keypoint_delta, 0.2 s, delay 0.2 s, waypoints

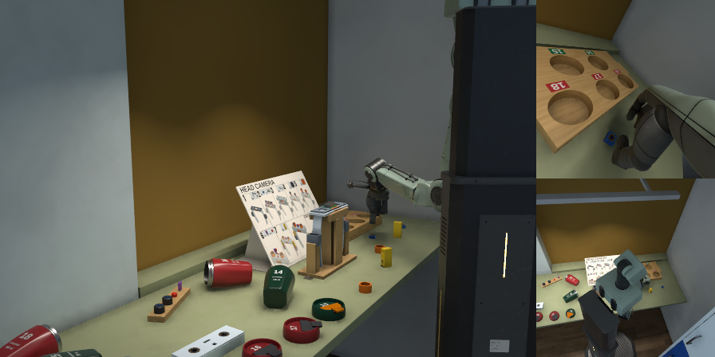R 405 484 1960, 2 100 5, 28 -5 96, 20, tips 23 29 129, 23 84 131, 8 52 89, -13 48 80. Base. Camera 1327, 0 16 99, 100 1 0

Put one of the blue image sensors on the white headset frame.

R500530499500500507500499498t500500500m500500500r500501499 B500500500
